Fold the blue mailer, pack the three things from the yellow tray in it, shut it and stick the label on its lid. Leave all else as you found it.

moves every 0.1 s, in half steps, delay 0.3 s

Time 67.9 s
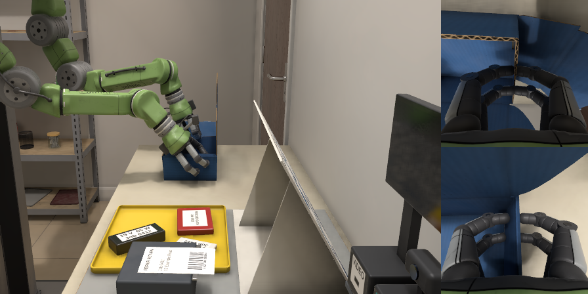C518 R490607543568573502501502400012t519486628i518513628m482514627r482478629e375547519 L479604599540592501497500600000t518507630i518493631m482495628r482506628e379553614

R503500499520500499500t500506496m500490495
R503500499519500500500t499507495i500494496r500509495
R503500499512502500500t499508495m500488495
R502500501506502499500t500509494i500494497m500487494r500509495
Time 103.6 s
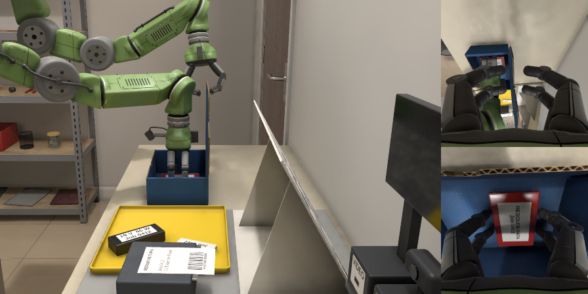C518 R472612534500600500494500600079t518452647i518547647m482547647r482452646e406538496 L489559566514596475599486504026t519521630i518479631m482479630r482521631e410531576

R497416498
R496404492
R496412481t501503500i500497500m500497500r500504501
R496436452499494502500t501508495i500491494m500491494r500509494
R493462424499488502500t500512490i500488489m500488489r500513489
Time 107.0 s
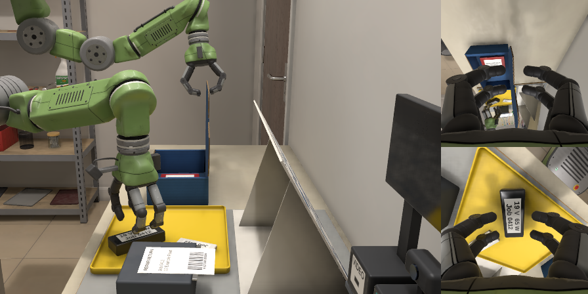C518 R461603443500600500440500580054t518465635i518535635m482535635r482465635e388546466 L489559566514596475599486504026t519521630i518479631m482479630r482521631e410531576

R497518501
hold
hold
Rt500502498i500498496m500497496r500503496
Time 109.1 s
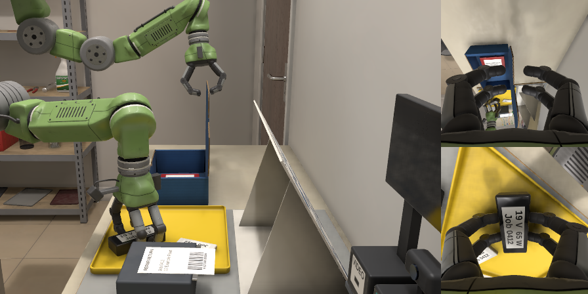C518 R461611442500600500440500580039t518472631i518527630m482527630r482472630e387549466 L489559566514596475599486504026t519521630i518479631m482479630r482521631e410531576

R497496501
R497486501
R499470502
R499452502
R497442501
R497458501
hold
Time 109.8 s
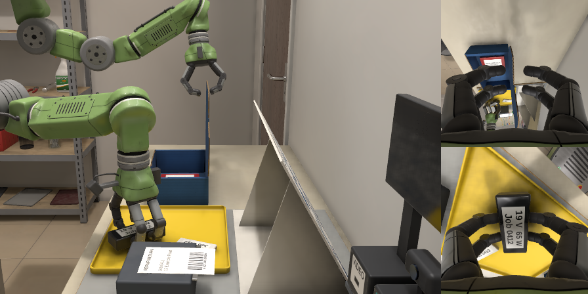C518 R461607442500600500440500580039t518472631i518527630m482527630r482472630e387548466 L489559566514596475599486504026t519521630i518479631m482479630r482521631e410531576

hold
hold
hold
hold
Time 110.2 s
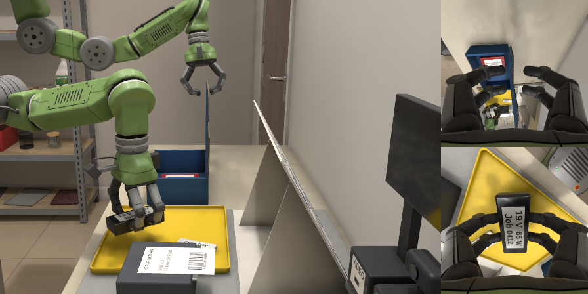C518 R460601442500600500440500580039t518472631i518527630m482527630r482472630e387546466 L489559566514596475599486504026t519521630i518479631m482479630r482521631e410531576

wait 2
R498472539498510499500
R501450579497520498500
R505456599494526498500
R511472603492530497500
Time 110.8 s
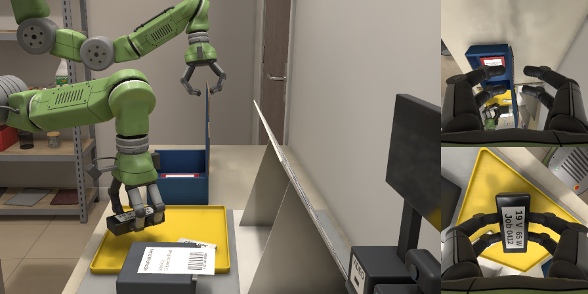C518 R460600443500600500441500581039t518472631i518527630m482527630r482472630e387546466 L489559566514596475599486504026t519521630i518479631m482479630r482521631e410531576

R519482606494532498500
R524488609494532498500
R524490609495530497500
R521494610495526497500
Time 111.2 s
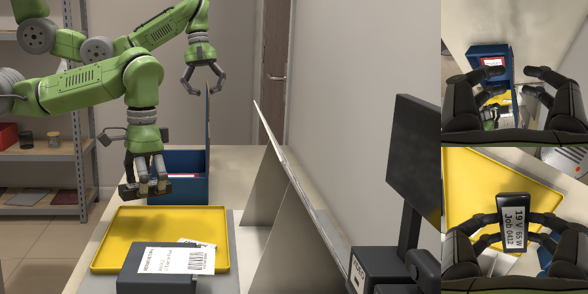C518 R463592464502600494459506591039t518472631i518527630m482527630r482472630e385542471 L489559566514596475599486504026t519521630i518479631m482479630r482521631e410531576

R519496610497522498500
R517496612498518499500
R519498610499516497500
R518504603499516497500e544490546 Le503498499
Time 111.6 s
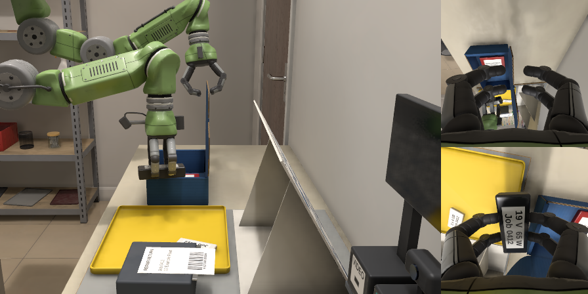C518 R468591488502599489479511597039t518472631i518527630m482527630r482472630e391539478 L489559566514596475599486504026t519521630i518479631m482479630r482521631e410531576

R513528578498512499500
R510556547500506500500t500508496i500489496
R504578519501502498500
R501588503
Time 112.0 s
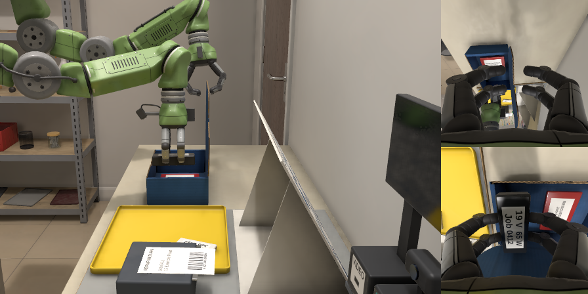C518 R472592511501599486492514599039t518472631i518527630m482527630r482472630e400535487 L489559566514596475599486504026t519521630i518479631m482479630r482521631e410531576

R501574496
R501550496t500506498i500491498m500491498r500508498
R498526496t500502499i500497499m500497499r500503499
Rt500499500i500501501m500501501r500500499
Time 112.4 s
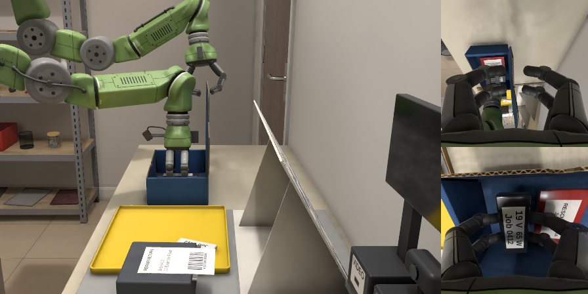C518 R473610515500599485494515599039t519472630i518527630m482527630r482472630e403539491 L489559566514596475599486504026t519521630i518479631m482479630r482521631e410531576

Ri500502501m500502501r500499500
Rt500499499i500503501m500503500
Rt500499500i500504502m500504501r500499500
Rt500498500i500506502m500506501r500498500
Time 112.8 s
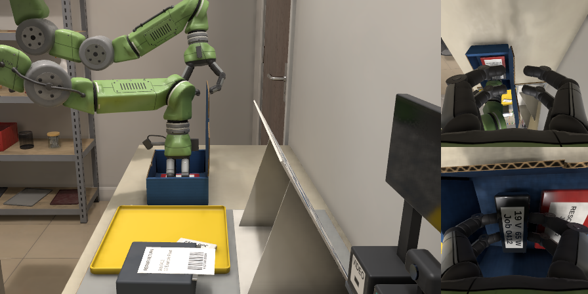C518 R474613516502599487494513599040t519470631i518526629m482527630r482470631e404540491 L489559566515596475599486504026t519521630i518479631m482479630r482521631e410531576

Ri500507502
Ri500508503m500507502r500498499
Ri500508503m500507502
R495504497i500508504m500508503
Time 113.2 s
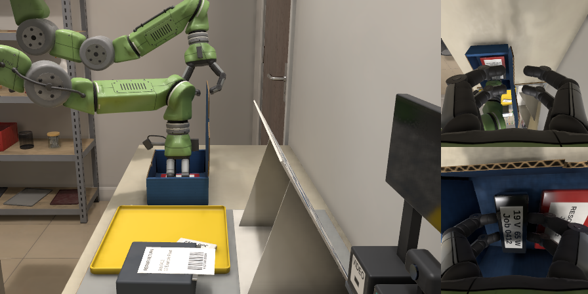C518 R474613516502599487494513599043t519468631i518527628m482527629r482469631e404540491 L489559566514596475599486504026t519521630i518479631m482479630r482521631e410531576

R495470497t500501500i500509504
R495432497m500506502
R496408495i500501500m500499500
R495408489t500498503i500500503m500500503r500498504
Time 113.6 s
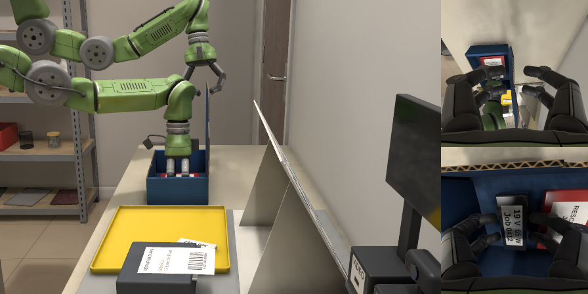C518 R474611515501599487494513599050t519467631i518534632m482534631r482468631e403540491 L489559566514596475599486504026t519521630i518479631m482479630r482521631e410531576

R498420475500504500500t500497504i500499502m500499503
R502440453502508501500
R505466427503512502500
R505484408504516501500
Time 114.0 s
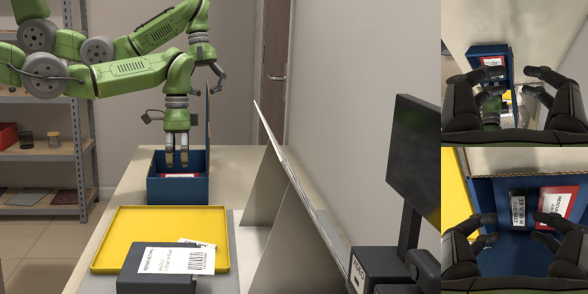C518 R474594514502599487494513599052t519467632i518536633m482535633r482466632e402536490 L489559566514596474599486504026t519521630i518479631m482479630r482521631e410531576

R505492398506518499500
R508494397506518499500
R511498400504516501500
R514502402504516501500
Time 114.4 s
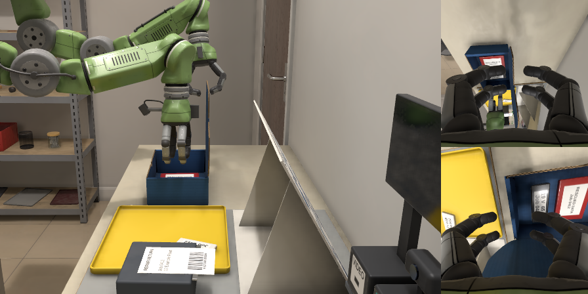C518 R475587495501600491506509599054t519465635i518535634m482535634r482465634e400534482 L489559566514596474599486504026t519521630i518479631m482479630r482521631e410530576

R521506402504516498500
R528510403504516498500
R528512403503516499500
R528512403503516499500
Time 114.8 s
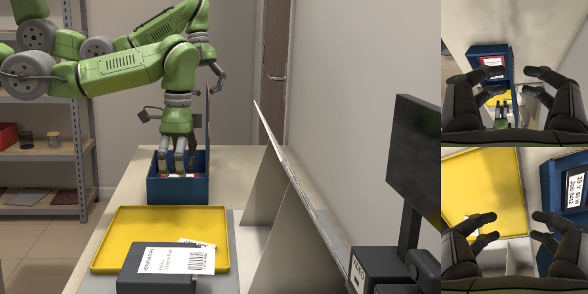C518 R478587476500600495517505598054t519465635i518535634m482535634r482465634e401533476 L489559566514596474599486504026t519521630i518479631m482479630r482521631e410531576

R527512405504516498500
R525514407504516498500
R517524416502512497500
R509534432
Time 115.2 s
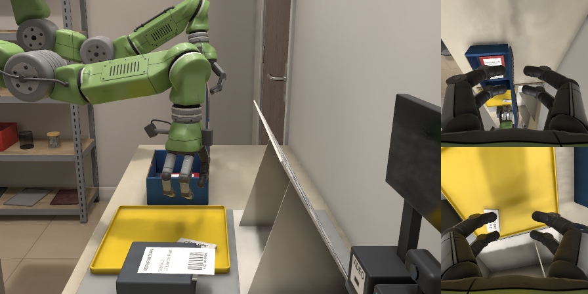C518 R485590455499600498529502596054t519465635i518535634m482535634r482465634e408533468 L489559566514596475599486504026t519521630i518479631m482479630r482521631e410531576

R503524463
R499506490498500499500
Re506508499
hold
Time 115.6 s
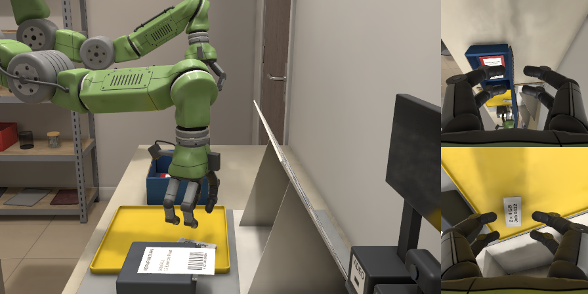C518 R489597437500600501536499593054t519465635i518535634m482535634r482465634e414532459 L489559566514596475599486504026t519521630i518479631m482479630r482521631e410531576

hold
hold
hold
hold
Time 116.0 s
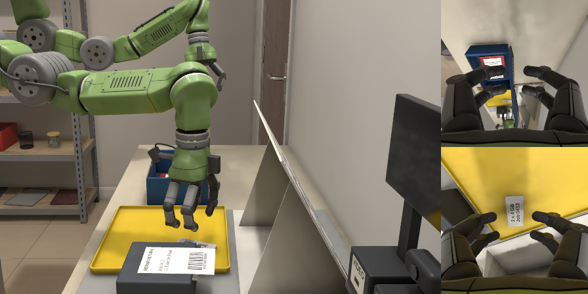C518 R489597437500600500536500593054t519465635i518535634m482535634r482465634e414533459 L489559566514596475599486504026t519521630i518479631m482479630r482521631e410531576

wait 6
R499524502500498500500
R499548502
R499554502500498500500
R499546502500498500500
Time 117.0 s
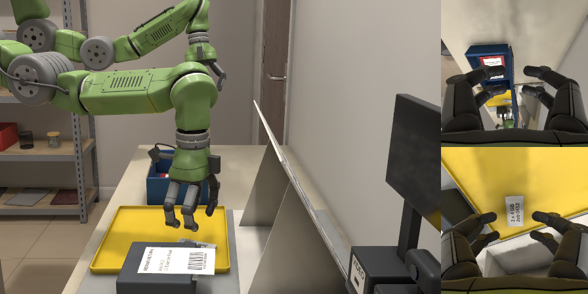C518 R489599437500600500535500594054t519465635i518535634m482535634r482465634e414533459 L489559566514596475599486504026t519521630i518479631m482479630r482521631e410531576

R499538502
R496532502
R497516501
R497504501
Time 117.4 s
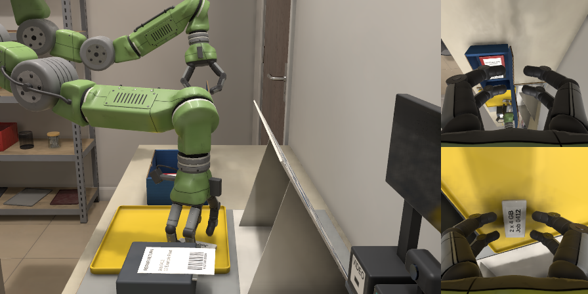C518 R489609438499600500534500594054t519465635i518535634m482535634r482465634e415535459 L489559566514596475599486504026t519521630i518479631m482479630r482521631e410531576

hold
Rt500502497i500497496m500497496r500503496
Rt500505496i500495496m500495496r500505496
Ri500495497
Ri500495499m500496499r500504499
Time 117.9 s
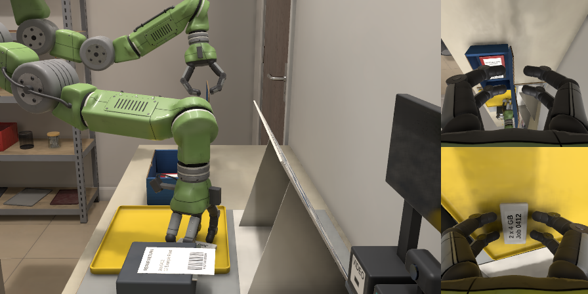C518 R489612438500600500534500594053t519465634i518535634m482535634r482465634e416536459 L489559566514596475599486504026t519521630i518479631m482479630r482521631e410531576

Ri500495500m500495500r500505500
Rt500501500i500495500m500495500r500505500
Rt500502500i500495500m500495500r500505500
Rt500506500i500499500m500500499r500500499
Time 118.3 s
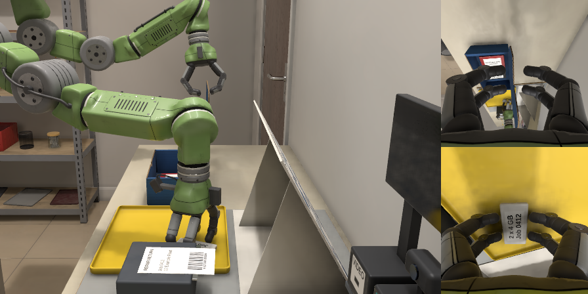C518 R489612438500600500534500594043t519470631i518529630m482529631r482471631e416536459 L489559566514596475599486504026t519521630i518479631m482479630r482521631e410531576

Ri500501500m500501500
Rt500502499i500496498m500495498r500505498
Rt500503498i500490496m500490496r500509497
Rt500505497i500486494m500486494r500512496
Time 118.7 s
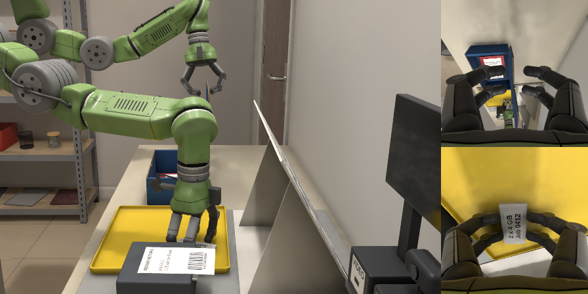C518 R489612438500600500534500594038t519473631i518527631m482527631r482472631e416536459 L489559566514596475599486504026t519521630i518479631m482479630r482521631e410531576

Rt500504498i500490497m500490497r500509497
Ri500493498m500493498r500507498
Ri500492497r500508497
Rt500505498i500491497m500492498r500509497
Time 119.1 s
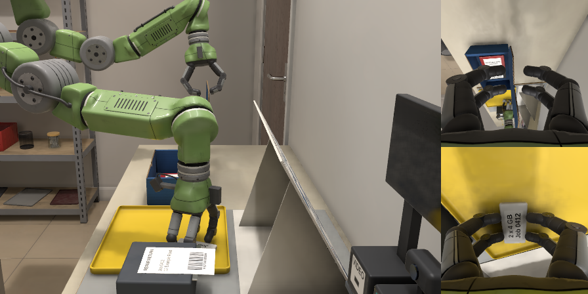C518 R489612438500600500534500594036t519473630i518525630m482525630r482474630e416536459 L489559566514596475599486504026t519521630i518479631m482479630r482521631e410531576

Rm500491497r500510496
Rt500506498i500490497m500490497r500511496
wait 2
R497500501
R497490501
R497476501
R497454501
R497442501
R497458501
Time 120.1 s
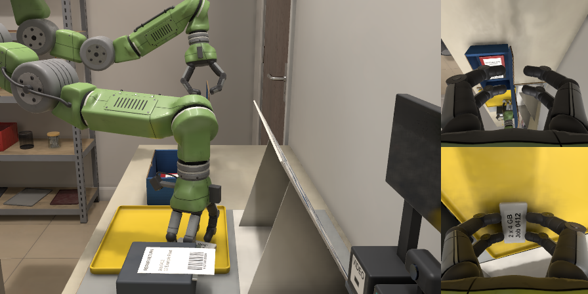C518 R489610438500600500534500594035t519473631i518525631m482525630r482474630e415536459 L489559566514596475599486504026t519521630i518479631m482479630r482521631e410531576

hold
R499498502
hold
hold
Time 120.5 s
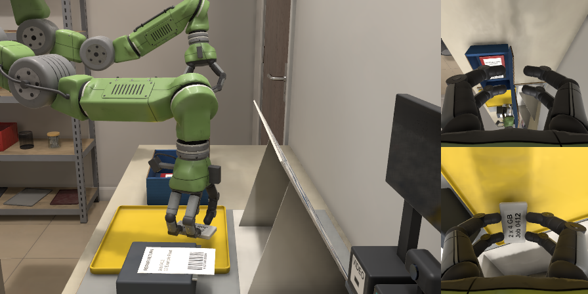C518 R489601438500600500534500594035t519473631i518525631m482525630r482474630e414534459 L489559566514596475599486504026t519521630i518479631m482479630r482521631e410531576

hold
hold
hold
hold
R481476536500494500500
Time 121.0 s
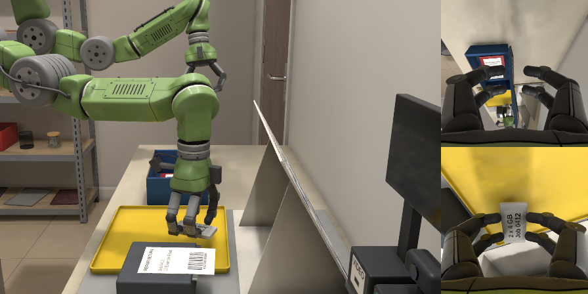C518 R489602438500600500534500594035t519473631i518525631m482525630r482474630e415534459 L489559566514596475599486504026t519521630i518479631m482479630r482521631e410531576

R467454572500488500500e461510534
R463456593500484500500e459514540
R467470598500482500500
R470484605500480500500
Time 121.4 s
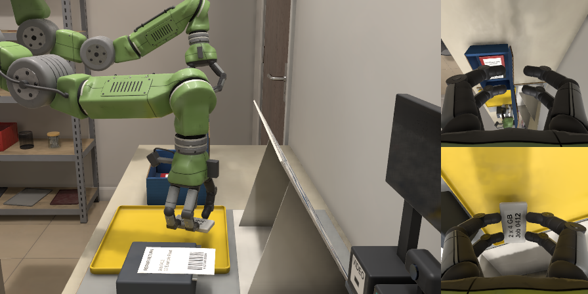C518 R486597445500600500530500595035t519473631i518525631m482525630r482474630e410535463 L489559565514596475599486504026t519521630i518479631m482479630r482521631e410530576

R473490607501480503500
R475492608501480503500
R476492609502482501500
R478494610503484499500
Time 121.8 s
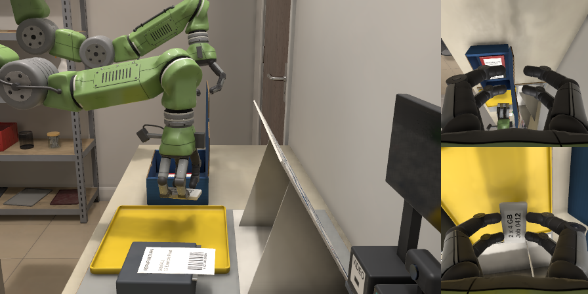C518 R479592467500600499516501599035t519473631i518525631m482525630r482474630e402537471 L489559566514596475599486504026t519521630i518479631m482479630r482521631e410530576

R482496611502488501500
R485498610502492501500
R490498610502492501500
R490500610502492501500
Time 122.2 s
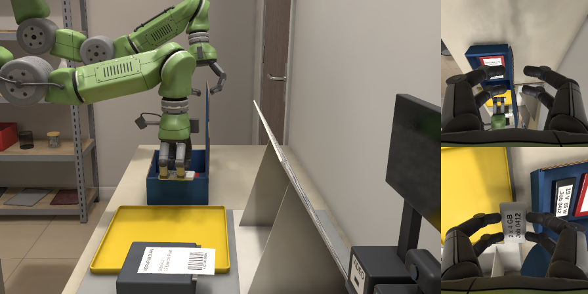C518 R475592488500600500505500600035t519473631i518525631m482525630r482474630e399537477 L489559566514596475599486504026t519521630i518479631m482479630r482521631e410530576

R490500610503492499500
R489500608501492498500
R490502603501494498500
R491518587502494501500
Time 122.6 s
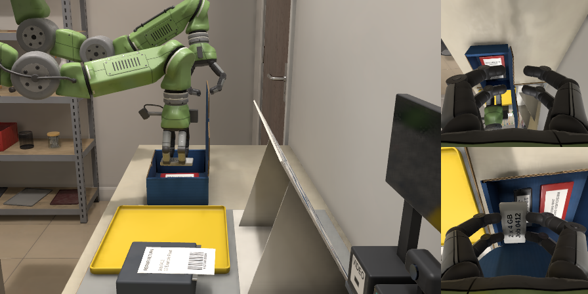C518 R473592512500600500499500600035t519473631i518525631m482525630r482474630e401535485 L489559566514596475599486504026t519521630i518479631m482479630r482521631e410530576

R495538566
R499566535503498499500
R502582508
R499574497
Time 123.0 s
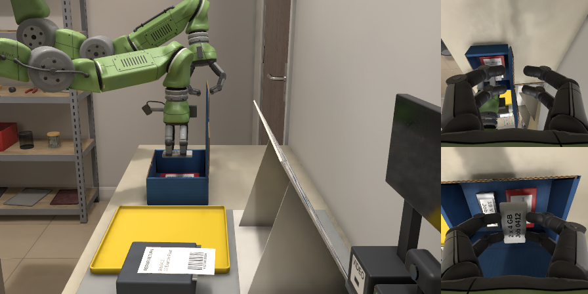C518 R471595533499600499495501600035t519473631i518525631m482525630r482474630e404533494 L489559566514596475599486504026t519521630i518479631m482479630r482521631e410530576

R501550496t500504498i500492497m500493498r500509497
R499526494t500502499i500497499m500497499r500503499
Rt500499500i500501500m500501500r500499500
Ri500502500m500502500
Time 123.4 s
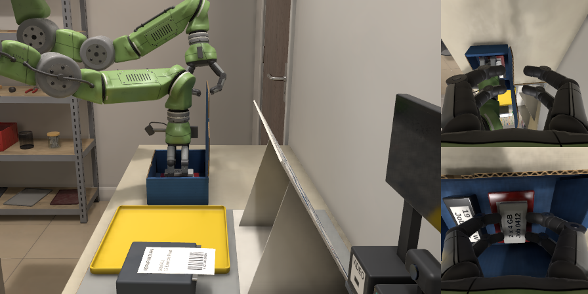C518 R472610537499600500494500600035t519473631i518525631m482525630r482474630e406536497 L489559566514596475599486504026t519521630i518479631m482479630r482521631e410530576

Rt500497500m500503500r500498500
Ri500503501m500503501r500497501
Rt500497501i500503501m500503501r500497501
Ri500503501r500497501
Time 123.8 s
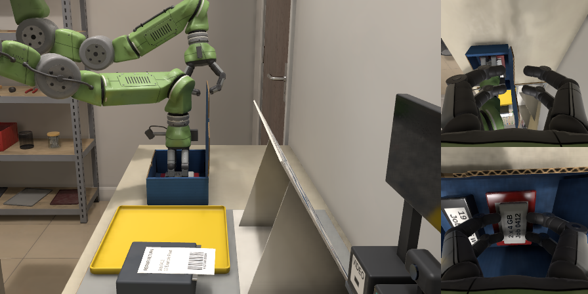C518 R472611537500600501494499600038t519472630i518526630m482526630r482473630e406537497 L489559566514596474599486504026t519521630i518479631m482479630r482521631e410530576

R497498498t500499500i500502500r500499500
Rm500501500
Rt500501500
hold
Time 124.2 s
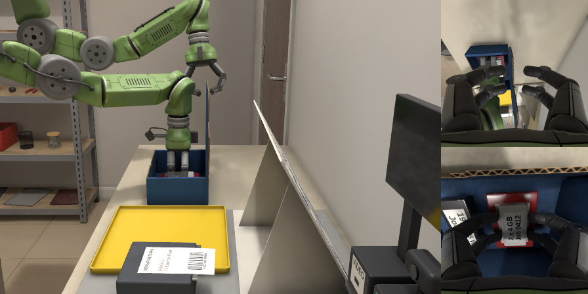C518 R472612536500600500494500600044t519469631i518529631m482529631r482470631e406537497 L489559566514596474599486504026t519521630i518479631m482479630r482521631e410530576

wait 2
R498492499
R497458501
R496422499e495488497
R495406497
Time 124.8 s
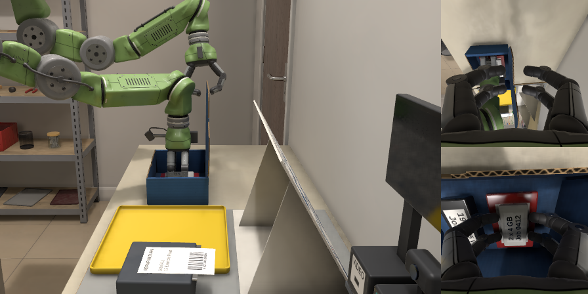C518 R472612536500600500494500600044t519470631i518530631m482530631r482470630e406537497 L489559566514596474599486504026t519521630i518479631m482479630r482521631e410530576

R496404492500498500500t500504500i500497500m500497500r500503500
R498410482500492500500t500506500i500495500m500495500r500505500
R499420466501484498500i500495500m500495500
R500432442503470495500i500495500m500495500r500505500
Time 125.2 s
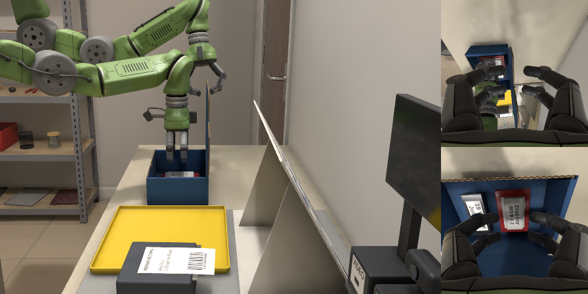C518 R471596536500600501494499600044t519470631i518530631m482530631r482470630e405535496 L489559566514596474599486504026t519521630i518479631m482479630r482521631e410530576

R502440425505458492500t500502500i500495500m500495500r500505500
R502444413505454489500
R503446408505452489500t500502500r500503500
R503448408507452490500t500499500r500501500
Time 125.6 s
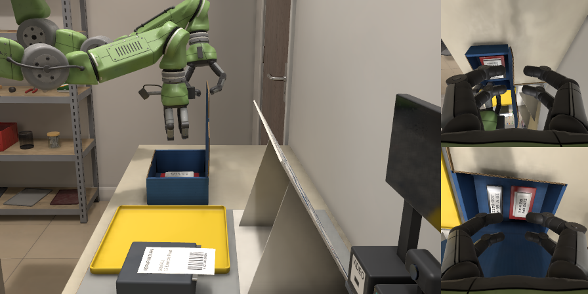C518 R472580527504600503477498597033t519476631i518524631m482524631r482475630e402531492 L489559566514596474599486504026t519521630i518479631m482479630r482521631e410530576

R505450412507452490500t500501498i500496498m500495498r500504498
R510454423505448489500t500501500i500499500m500499500r500501500
R514458435502446489500t500502499i500498499m500498499r500502499
R516464446500444488500t500502501i500502501m500502501r500499501
